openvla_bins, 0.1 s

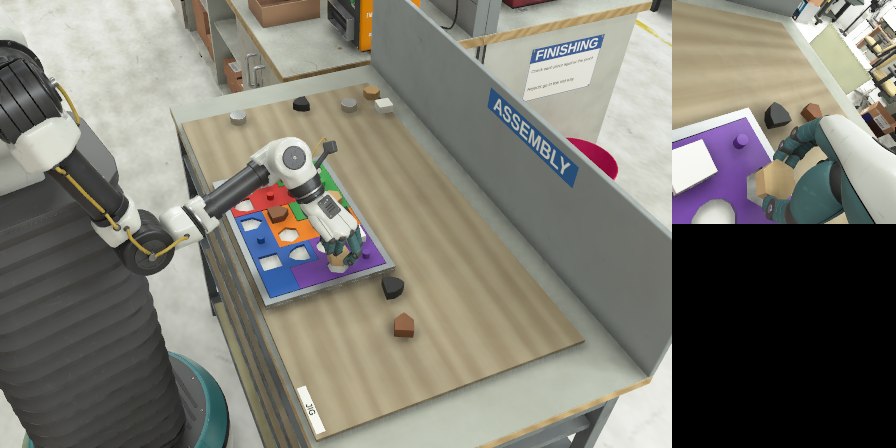R 6 55 1340, 0 73 68, 80 41 -45, 35, tips 15 20 124, 24 70 126, 6 71 125, -10 42 56, -22 41 51. Base. Camera 1021, 0 -73 -68

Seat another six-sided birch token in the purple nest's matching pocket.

128 130 130 128 128 128 54 128 128 128 128 128 128 128 128 128 128 128 128 128 128 128 128 128 128
